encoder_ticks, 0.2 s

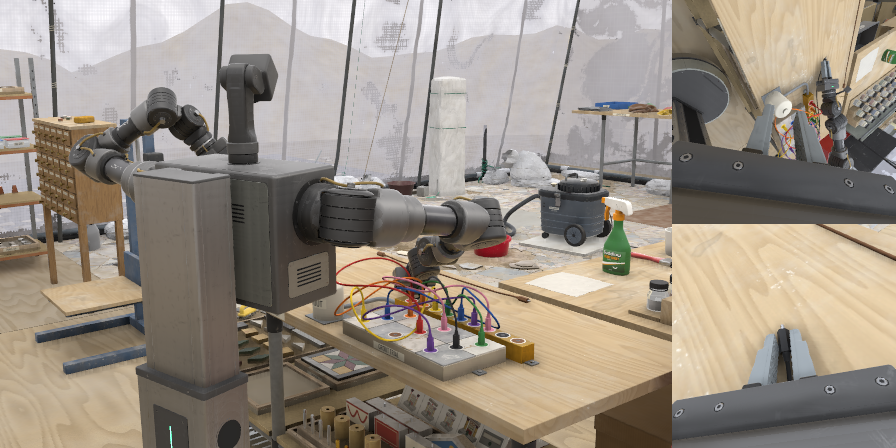R joints 81 15 -114 80 -8 -16 -83, 681 33 15, 55 62 -57, 75 -67 0, 16. L joints 134 86 -83 138 -81 36 23, 356 362 322, 38 -47 -80, 58 -55 60, 24. Torso joints 731. Base. Camera -1056 -1191 659, 74 63 -21, 65 -76 -2
2972,2219,751,2954,1960,1864,1103,16,3569,3021,1109,3620,1129,2456,2315,24,731,0,0,2048

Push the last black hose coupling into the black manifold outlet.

2971,2219,751,2955,1959,1862,1104,0,3569,3021,1109,3620,1129,2456,2315,24,731,0,0,2048
